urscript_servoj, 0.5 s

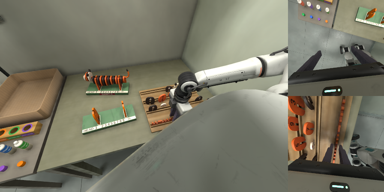R joints 52 89 -82 133 -112 69 161, 269 -361 58, 0 0 -100, -92 39 0, 24. L joints 116 64 -89 118 -68 106 -123, 360 280 343, 0 0 -100, 0 -100 0, 128. Torso joints 372. Base. Head -38 49. Camera 131 -48 587, 51 -40 -76, -61 -79 0
servoj([0.9001, 1.5598, -1.4332, 2.3139, -1.9535, 1.1962, 2.8037]) # right
rq_move(207) # right
servoj([2.0250, 1.1166, -1.5566, 2.0594, -1.1873, 1.8420, -2.1439]) # left
rq_move(0) # left
set_torso([0.372])
set_base([0.000, 0.000, 0.0000])
set_head([-0.6609, 0.8607])

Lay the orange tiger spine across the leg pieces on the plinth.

servoj([0.8692, 1.5332, -1.4548, 2.2862, -1.9977, 1.1606, 2.8177]) # right
rq_move(254) # right
set_base([0.000, 0.000, -0.0004])
